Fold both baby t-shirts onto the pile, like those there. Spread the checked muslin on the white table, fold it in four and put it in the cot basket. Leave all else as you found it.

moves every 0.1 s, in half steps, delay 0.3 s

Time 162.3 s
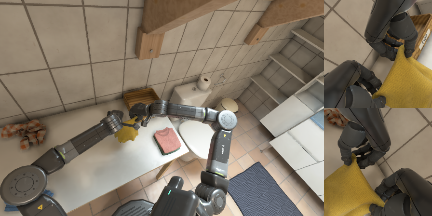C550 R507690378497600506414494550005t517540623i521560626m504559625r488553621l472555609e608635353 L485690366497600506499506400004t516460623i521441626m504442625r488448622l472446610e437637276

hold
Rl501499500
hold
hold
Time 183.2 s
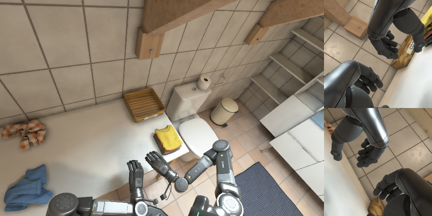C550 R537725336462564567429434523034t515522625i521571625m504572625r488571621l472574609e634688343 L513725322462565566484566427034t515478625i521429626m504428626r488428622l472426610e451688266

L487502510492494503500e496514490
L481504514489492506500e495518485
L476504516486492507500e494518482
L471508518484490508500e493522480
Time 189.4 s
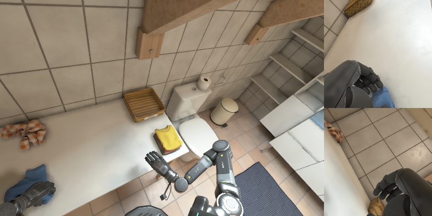C550 R536725335462564567429434523034t515522625i521571625m504571625r488571621l472574609e634688343 L417741286502600503457503410032t515477625i521430626m504430625r488429622l472427610e444714203

hold
L502506501
hold
hold
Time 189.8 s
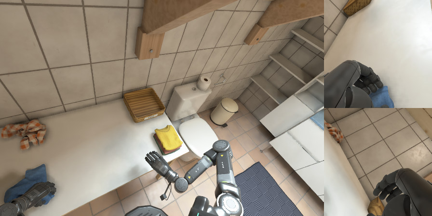C550 R536725335462564567429434523034t515522625i521571625m504571625r488571621l472574609e634688343 L417742286501600503457503410031t515477624i521430626m504430625r488429622l472427610e445715203

Li500502500m500502500r500501500l500501500
L501504498m500501500r500505500l500505500
Lt501494499i500504499m500502499r500507500l500507500
L501504498501500498500t501489498i500506499m500503499r500506500
L501504498t501488498i500506499m500503499l501504500
L501504498503500499500m500503499r500502500
L501502498t501494499i499504499m500503500r500503500l500503500
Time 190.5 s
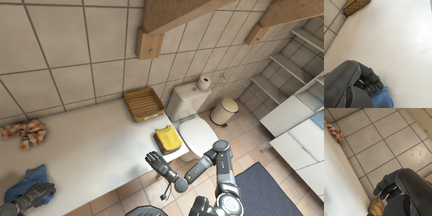C550 R536725335462564567429434523034t515522625i521571625m504572625r488571621l472574609e634688343 L417743285501600503457503410027t515475624i521433625m504432625r488434622l472432610e445715203

L501500498503500499500t501496499m500503500
L501500498t500496499i500503499m500503500r500503500l500503500
L501502498501500498500t500497500i500503500m500503500
L501500498503500499500r500502500l500502500
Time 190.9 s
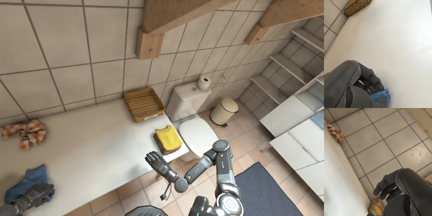C550 R536725335462564567429434523034t515522625i521571625m504571625r488571621l472574609e634688343 L416743285502600504457504410011t516464622i521439624m504436624r488438622l472436610e445715202

L502500496503500499500t500498500i500502500m500502500r500502500l500502500
L502500496503500499500t500497499i500503499m500503499r500503500l500503500
L501500498503500499500
L499500497503500499500r500502500
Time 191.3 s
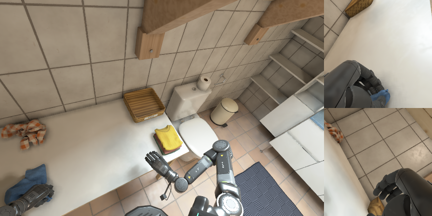C550 R536725335462564567429434523034t515522625i521571625m504571625r488571621l472574609e634688343 L416743285502600506457506410006t516461621i521442624m504438625r488440622l472439610e445715202

L499500497503500497500t501498500i500503500
hold
L501500498503500499500t501498500m500502500r500501500l500501500
Lt501497500i500504499m500503500r500502500
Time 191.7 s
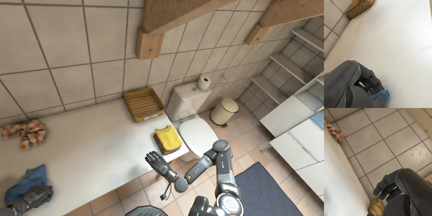C550 R536725335462564567429434523034t515522625i521571625m504571625r488571621l472574609e634688343 L416743284503600508457508410003t515459621i521442624m504440624r488443622l472441610e446715201

Ll500502500
Lr500502500
Lt501496499i500505498m501503499r500502500l500502500
hold
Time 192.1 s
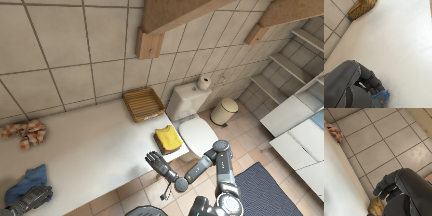C550 R536725335462564567429434523034t515522625i521571625m504571625r488571621l472574609e634688343 L416743284504599509457510410001t516459622i521443625m504441624r488445622l472442610e446716201

hold
Li499505499
hold
hold
Lm500503499r500501500l500501500
Lt501495498i500506498
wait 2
L500488500501500498500
L501476503503498499500t501495499
L500464504
L501460507503498499500
L501454507503498499500t501494498m500503500r500501500l500501500
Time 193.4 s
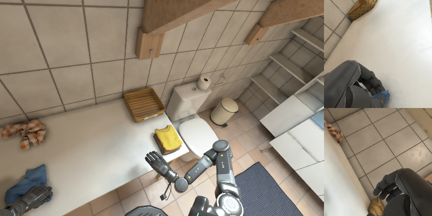C550 R536725335462564567429434523034t515522625i521571625m504571625r488571621l472574609e634688343 L416742284505599509457511410001t515459622i521444625m504443624r488447622l472445610e446716201

L503452508503498499500
L503450508503498499500i499506498
L504448510503498499500m500503499r500501500
L506448511503496499500
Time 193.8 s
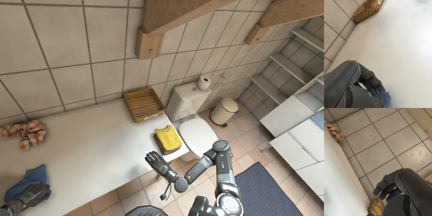C550 R536725335462564567429434523034t515522625i521571625m504572625r488571621l472574609e634688343 L416735285505599511459513410000t515458622i521444625m504443624r488447622l472445610e444714202

L506444511503496499500i500507498
L507442514505496498500
L507438514t501493498l500501500
L509436515505498498500
